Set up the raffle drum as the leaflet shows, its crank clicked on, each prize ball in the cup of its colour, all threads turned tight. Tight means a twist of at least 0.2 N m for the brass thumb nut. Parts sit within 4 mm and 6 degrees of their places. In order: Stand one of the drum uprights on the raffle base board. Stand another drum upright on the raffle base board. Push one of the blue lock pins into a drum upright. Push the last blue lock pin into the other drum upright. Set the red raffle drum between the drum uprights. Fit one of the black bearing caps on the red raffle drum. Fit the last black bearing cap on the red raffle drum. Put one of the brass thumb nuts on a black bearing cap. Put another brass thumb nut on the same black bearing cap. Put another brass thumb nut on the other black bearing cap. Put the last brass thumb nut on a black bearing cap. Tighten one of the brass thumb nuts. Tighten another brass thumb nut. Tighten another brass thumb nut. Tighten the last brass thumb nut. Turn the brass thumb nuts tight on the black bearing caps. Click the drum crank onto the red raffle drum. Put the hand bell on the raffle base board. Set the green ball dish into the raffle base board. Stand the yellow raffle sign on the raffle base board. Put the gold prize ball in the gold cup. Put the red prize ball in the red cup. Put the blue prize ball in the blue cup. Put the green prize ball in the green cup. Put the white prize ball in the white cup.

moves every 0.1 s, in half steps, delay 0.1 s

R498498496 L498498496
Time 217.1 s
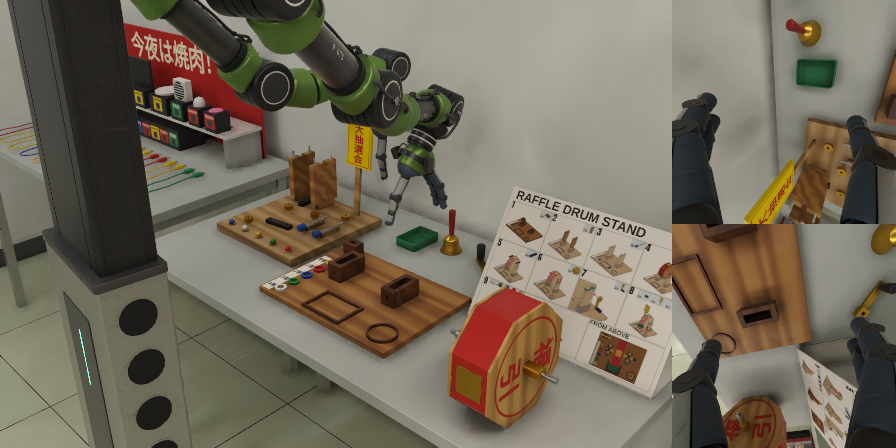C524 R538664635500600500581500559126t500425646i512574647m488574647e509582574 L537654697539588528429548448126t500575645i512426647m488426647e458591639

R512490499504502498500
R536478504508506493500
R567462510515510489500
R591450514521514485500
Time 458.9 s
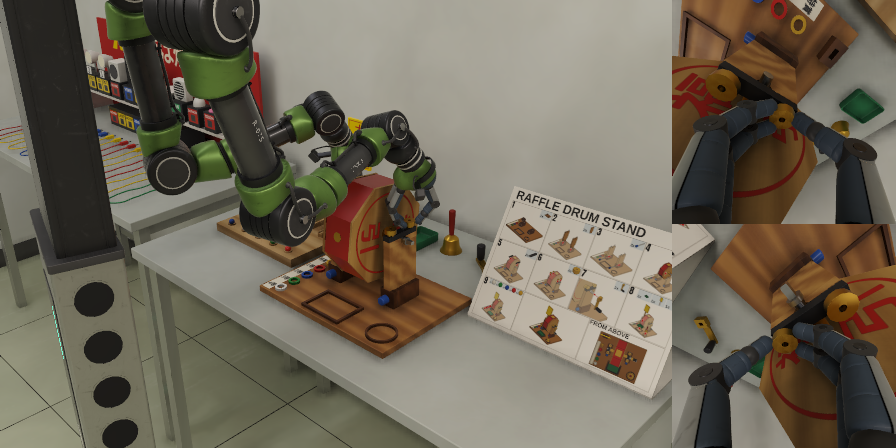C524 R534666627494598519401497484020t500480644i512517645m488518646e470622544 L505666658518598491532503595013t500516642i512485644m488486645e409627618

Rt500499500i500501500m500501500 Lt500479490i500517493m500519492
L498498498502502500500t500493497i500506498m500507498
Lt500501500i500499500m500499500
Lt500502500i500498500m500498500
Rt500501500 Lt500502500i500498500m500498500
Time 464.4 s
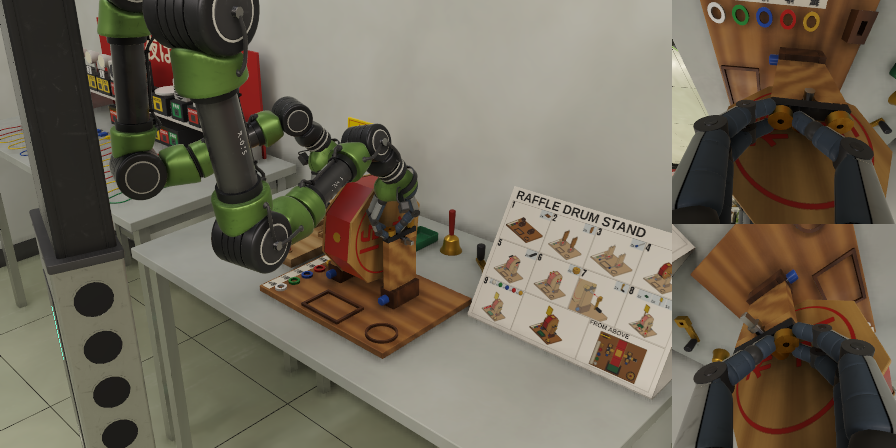C524 R523666617493597524403499476014t500485644i512516646m488515646e460626529 L494666648516597481575501566015t500515644i512483646m488483646e394627612

R498498498500514498500 L498496498500518498500
R498498498500512498500 L498496498500516498500
R498498498502510498500 L498496498502516498500t500469482i500529486
R498498498502508500500 Lt500472484i500528487m500525488
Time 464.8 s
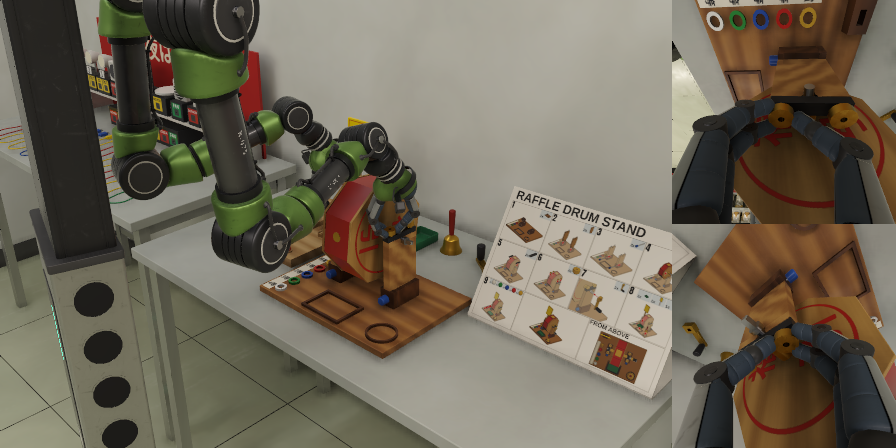C524 R523666617495597524401499484013t500485644i512516645m488515646e460626530 L494666648514597479581501559014t500515644i512482646m488485646e395627613

Lt500471484
Lt500469482i500530485m500525487
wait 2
R498498498502500498500t500517493i500486495m500487495 Lt500484493i500516494m500513495
R498496498502498498500t500499500i500499500m500499500 L496496500500498500500t500501500i500501500m500501500
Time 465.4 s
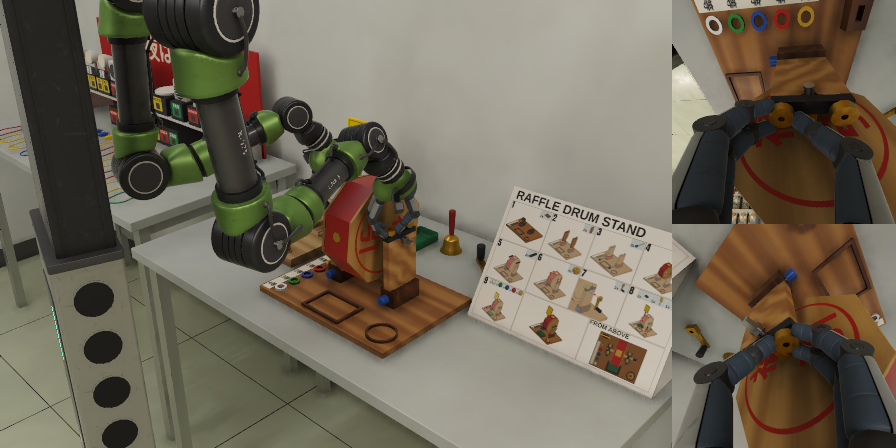C524 R523666617495597525401499486013t500485644i512516645m488515646e460626530 L494666648514597479583500556014t500515644i512482646m488486646e395627613

Rt500499500i500501500m500501500 Lt500502500i500499500m500499500
R500496498500496498500t500498500i500503500m500503500 L496496498500496500500t500502500i500498500m500498500
R500498498500494500500t500499500i500503500m500503500 L496498498500494500500t500502500i500497500m500497500
R500498498500488500500 L498498498500488500500t500502500m500498500
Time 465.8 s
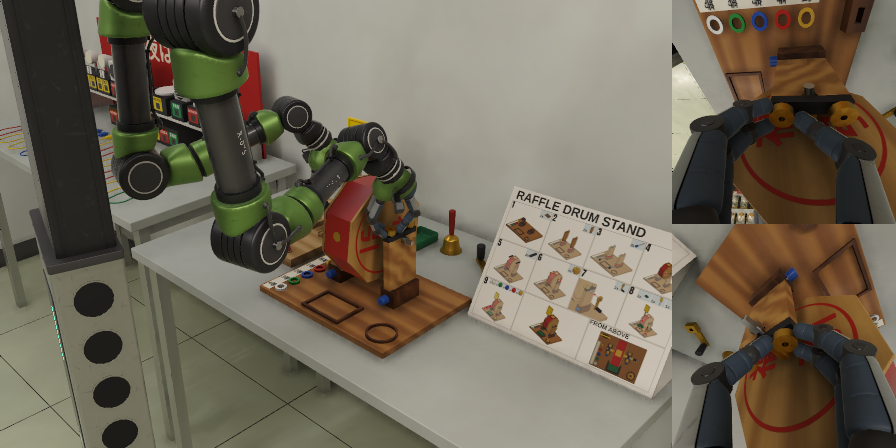C524 R523666617496597525401500484020t500481645i512518646m488517646e460626529 L494666648514597479582500557020t500519644i512480647m488483647e395627612

R500498498500474500500t500499499 L496500498500466500500i500499500m500498499
R500498500500458500500 L496500498500442500500t500501499m500499499
R500498500500446500500m500502500 L496500496500424500500
R500498500500440500500t500499501i500501500m500503500 L498498496500416498500
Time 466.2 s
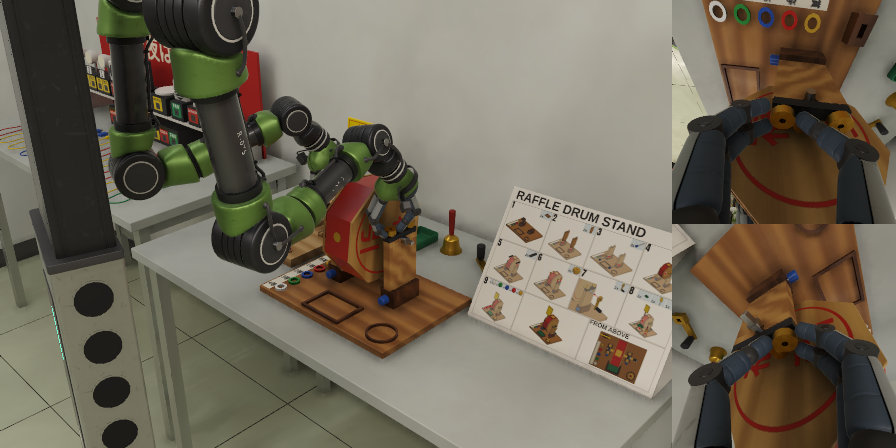C524 R523666617491597524405499468022t500480644i512520646m488518646e460626529 L493666648518597482568501573024t500520644i512478647m488481646e393627612

R500500500502438498500t500498501i500502500m500503500 L498498496500414498500t500500501m500498501
R500500500502442498500t500498501 L498496496502416498500t500501502i500499500m500497501
R500500500502458500500i500502501 L498498498502440500500t500502502
Rt500499501 L500498500502466500500t500502501
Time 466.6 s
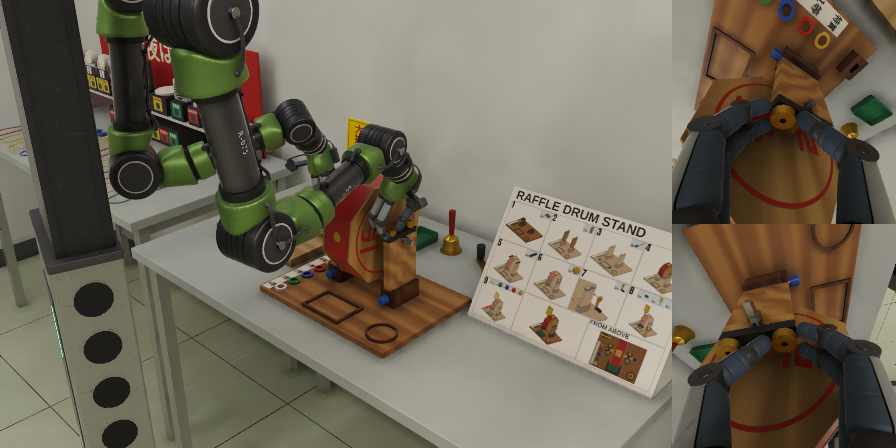C524 R523666617484597520421500438026t500478645i512521646m488521646e462626530 L493666648525597493527500596025t500521645i512478647m488479646e392627613

Rt500499501 L500498500
R498498498m500501500 Lt500501500m500499500
Rt500499500 Lt500501500
hold
Rt500509500i500491500m500492500 L498500498t500491500i500509500m500509500
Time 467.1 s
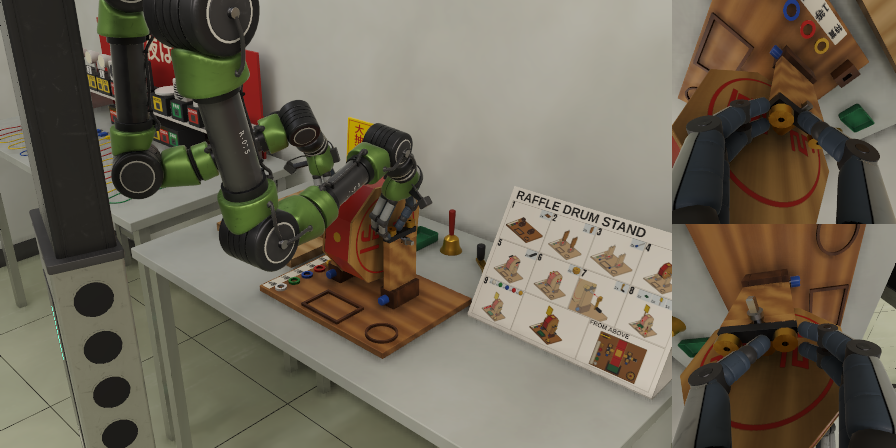C524 R523666617483597519425500433028t500477646i512522647m488522646e463626530 L493666648525597496518500598028t500523646i512477647m488478647e393627614

Rt500504499i500497499m500498500 L498500496498502500500t500496499i500503499m500503499
R498500498500502500500t500515494i500488496m500489497 Lt500484494i500512496m500512496
R498500496t500526486i500480491m500481492 L498500496t500499500i500500499m500505500
R498498496500504500500t500533480i500473487m500474488 L498500496500504500500t500497499i500502500m500501500
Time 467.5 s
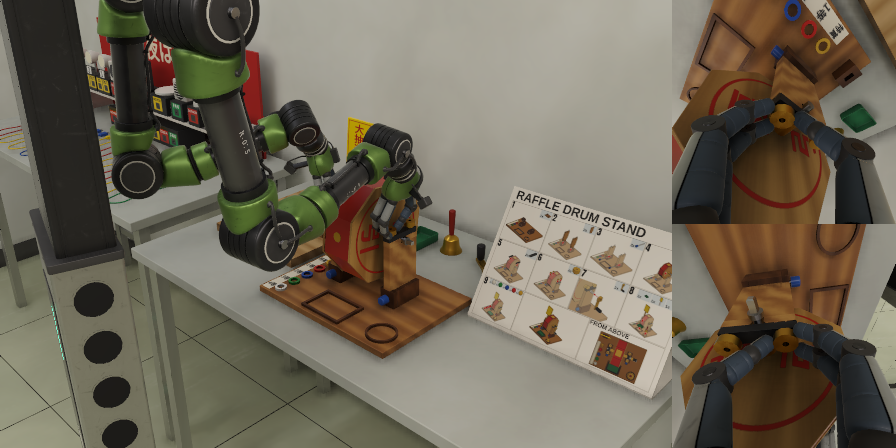C524 R523666617483597519425500434017t500483644i512517646m488517645e463626530 L493666648525597495518501598017t500517644i512482646m488484646e393627614

R498496496500506498500t500531482m500476489 L496498496500506500500t500484493i500512496m500511496
R498496498500512498500i500472487 L498498498500514500500t500471484i500523490m500521490
R498496498500520498500 L498498500500524500500t500467480i500527487m500526487
R498496498500524500500 L500498500502530498500
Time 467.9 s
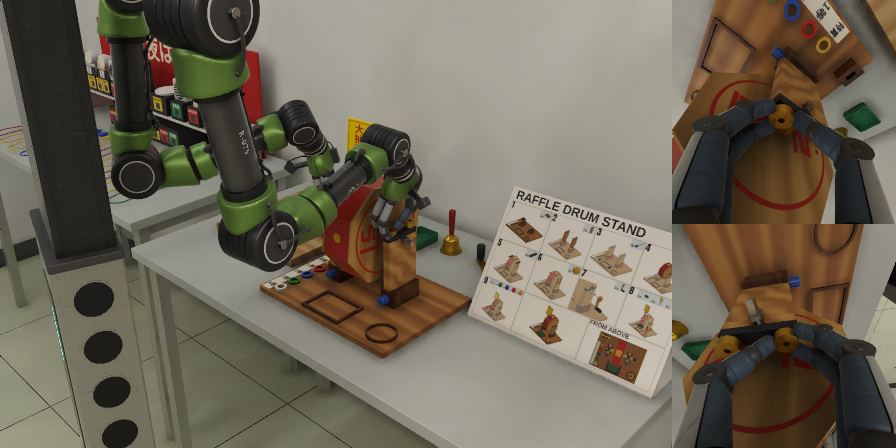C524 R523666617484597519422500437015t500484643i512517646m488515645e463626530 L493666648524597493523501597014t500515643i512483645m488484646e393627614

R498496496502520500500 L498496498502528498500t500470482m500526487
R498498496502516500500 L498496498502522498500t500470483
R498498496502514498500 L498496498500516500500m500526487
R498498498502512498500 L498496498500514500500
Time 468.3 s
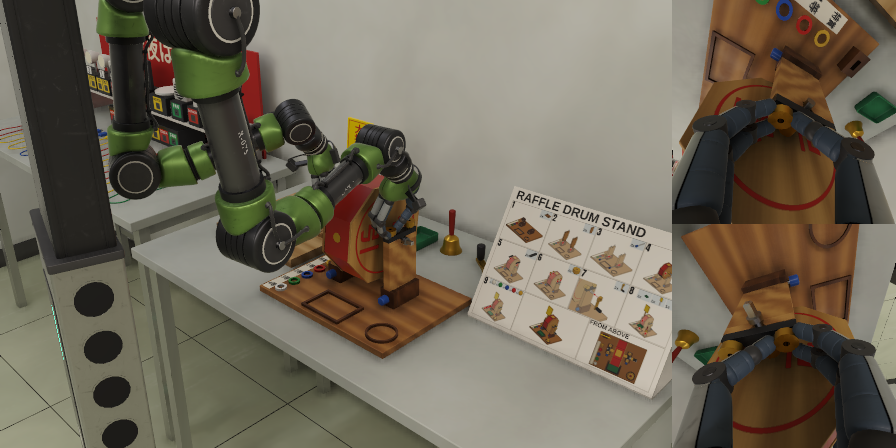C524 R523666617486597521416499446015t500484643i512517646m488515645e462626530 L493666648523597490538501593013t500514643i512484645m488485646e392627613

R498498498502512498500 L500496498500514500500
R498498498502516500500 L500496500502520498500
R498498496502522500500 L500496500502530498500
R498498498502528500500 L498496500500538498500
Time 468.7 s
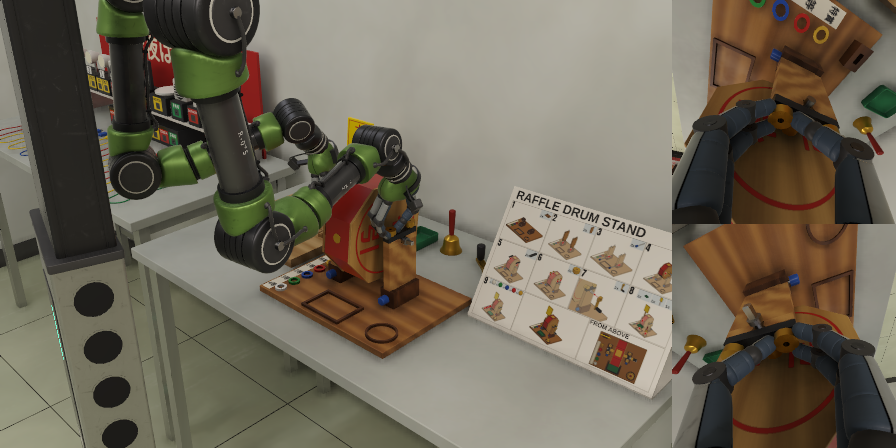C524 R523666617488597522412499452014t500484643i512516645m488515645e461626529 L494666648522597488546501589013t500514643i512484645m488485646e392627613

R498498498502530498500t500530483m500476488 L498496498500544500500
R498498498500532498500 L500496498500546500500
R496498498500532498500t500529484i500475489m500475488 L500496500500546498500
R496498498502530500500 L500496500500540498500
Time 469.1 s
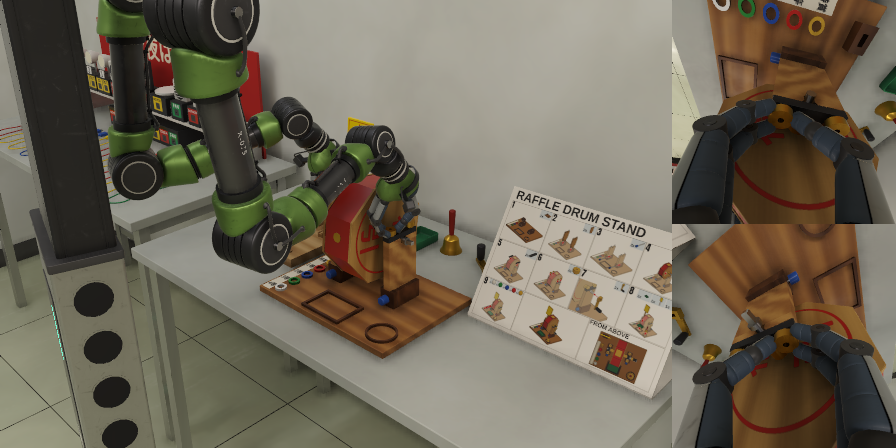C524 R523666616492597523405500468013t500485643i512514645m488516645e460626529 L494666648518597483566501575013t500514643i512484645m488485646e393627612

R496498498502522500500 L498496500500530498500
R496498498502516500500i500478489m500475487 L498496498502522498500
R498498498500514500500 L498498498502518498500
R498498498500512500500 L498498498500518500500
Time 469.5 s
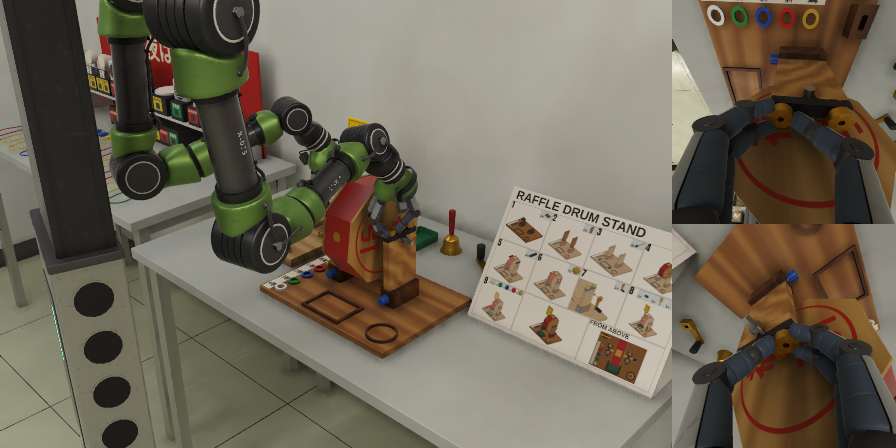C524 R523666616495597525402500480013t500484643i512513644m488516645e460626529 L494666648516597480577500563013t500514643i512483646m488486646e394627612

R498498498500512500500 L498498500500518500500t500471484i500528487
R496498498502510498500 L498498500500514500500
R498498498500498500500 L498498498500498500500
Ri500479491m500474487 Li500529486
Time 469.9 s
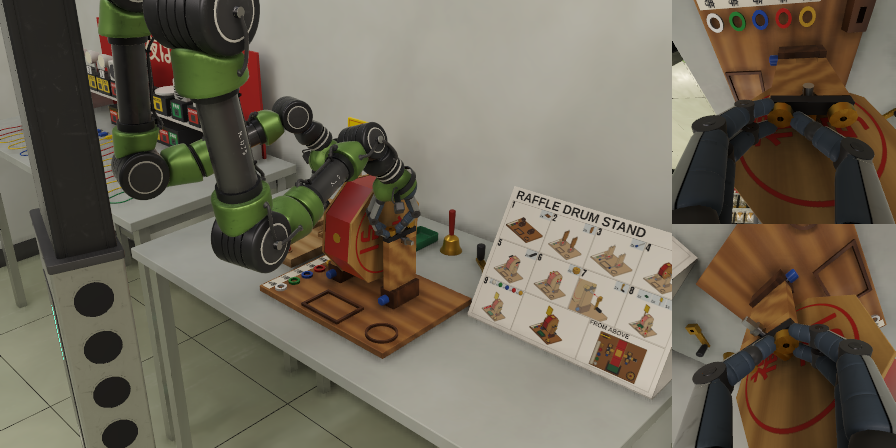C524 R523666616496597525401500485013t500484643i512513644m488516645e460626530 L494666648514597479582501557013t500514643i512482646m488486645e395627613

hold
hold
hold
R496498500502498500500t500523489i500484493m500480490 Lt500478489i500523490m500519491
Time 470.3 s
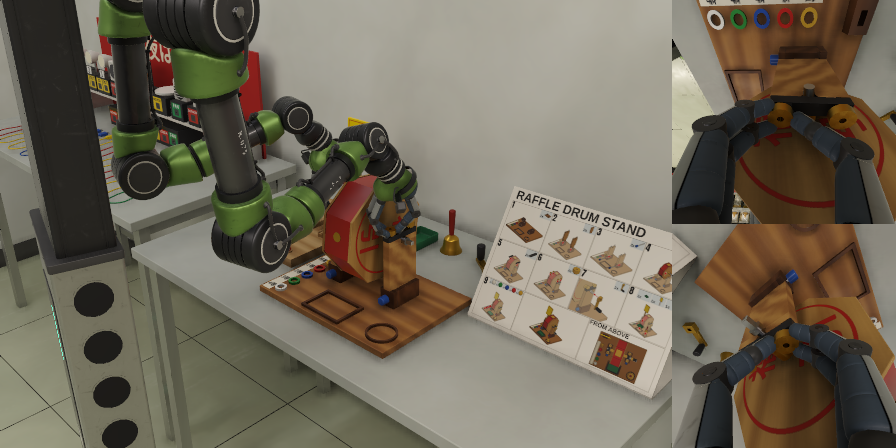C524 R523666616495597524402499482013t500485643i512513645m488516645e460626530 L494666648514597479580501560013t500514643i512482646m488486645e395627613

R496498500502496500500t500508497i500494498m500493497 Lt500492497i500508497m500507497
Rt500499500i500501500m500501500 Lt500501500i500499500m500499500
R498498500500496500500t500498500i500502500m500502500 Lt500502500i500498500m500498500
R498498500500494498500t500498500i500503500m500502500 Lt500503500i500497500m500497500
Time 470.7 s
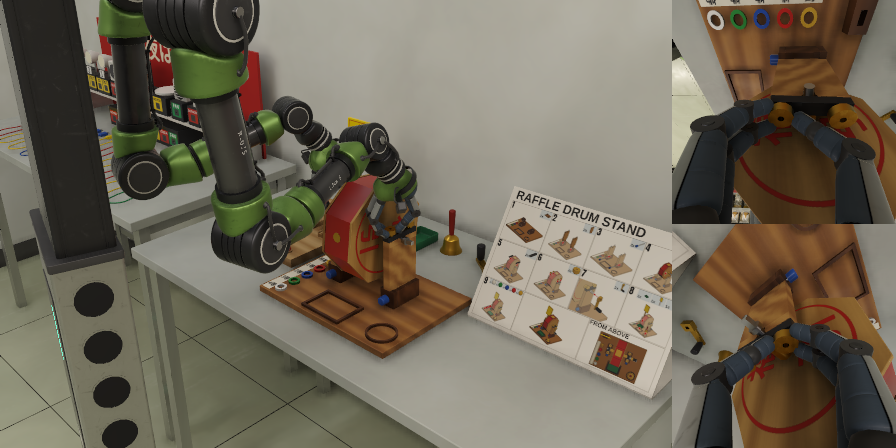C524 R523666617494597525402499480017t500482644i512515645m488517646e460626529 L494666648514597479580501560017t500517643i512481646m488485646e395627613

R498498500500488498500
R498498500500474500500m500501500 Li500499500m500498500
R500498500500460500500
R500500500500450500500
